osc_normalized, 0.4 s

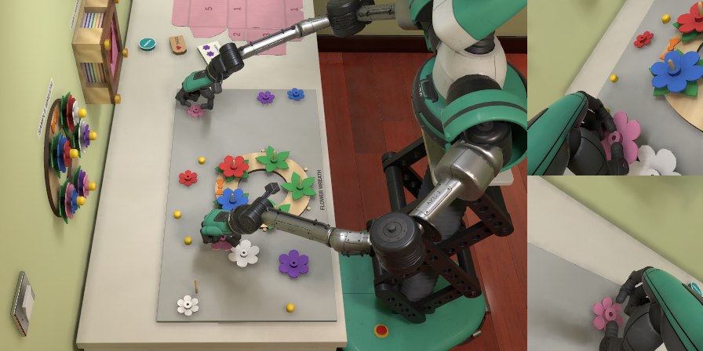R 660 -277 26, 0 1 -100, 98 -20 -1, 15, tips 17 26 106, 17 68 108, 6 44 74, -10 40 66, -21 39 60. L 574 207 53, 1 1 -100, -84 54 0, 7, tips 17 -30 106, 18 -60 107, 7 -43 71, -10 -40 63, -22 -40 57. Base. Camera 521 1194 1491, -3 -64 -77, -100 1 2

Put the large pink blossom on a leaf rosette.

[-0.001, 0.000, 0.000, -0.009, -0.003, -0.009, 0.67, 0.000, 0.000, 0.000, 0.000, 0.000, 0.000, 0.000, 0.000, 0.000, 0.000, 0.000, 0.000, 0.000, 0.000, 0.000, -0.439, -0.327, 0.125, -0.005, 0.004, 0.024, 0.88, 0.000, 0.000, 0.000, 0.000, 0.000, 0.000, 0.000, 0.000, 0.000, 0.000, 0.000, 0.000, 0.000, 0.000, 0.000, 0.000, 0.000, 0.000]
